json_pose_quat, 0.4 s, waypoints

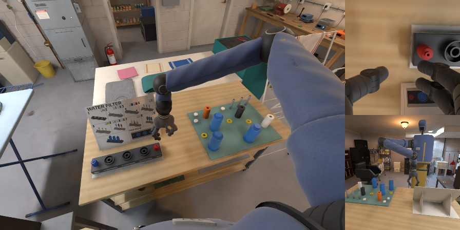R 630 -45 152, 2 3 -100, -8 100 3, 44, tips 0 -34 176, 15 33 178, -15 33 178. Head -9 48. Camera 136 -17 878, 66 -11 -74, -16 -99 0
{"arm": {"position": [0.630, -0.045, 0.152], "rotation": [0.010, -0.040, 0.999, 0.017], "gripper": 0.044, "thumb": [0.000, -0.034, 0.176], "index": [0.015, 0.033, 0.178], "middle": [-0.015, 0.033, 0.178]}, "head": [-0.161, 0.835]}

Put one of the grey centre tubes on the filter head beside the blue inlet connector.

{"arm": {"position": [0.692, -0.175, 0.172], "rotation": [0.005, -0.041, 0.999, 0.012], "gripper": 0.043, "thumb": [0.000, -0.033, 0.176], "middle": [-0.015, 0.032, 0.178]}, "head": [-0.160, 0.833]}
